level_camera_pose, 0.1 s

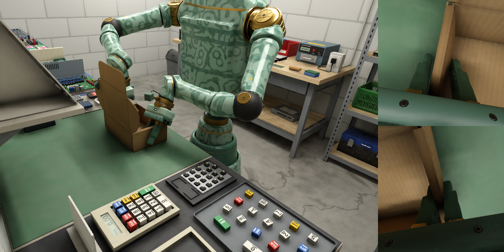R -240 464 947, 0 100 1, -65 -1 76, 9. L -118 477 773, -36 78 -51, -65 19 74, 27. Base. Camera 504, 3 47 88, 100 -5 0
R440616487500600501435499576009 L470619443464578449435519574027 B500500500

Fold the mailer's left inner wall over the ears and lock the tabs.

R440617487500600502434498575006 L471622442466578448435521573025
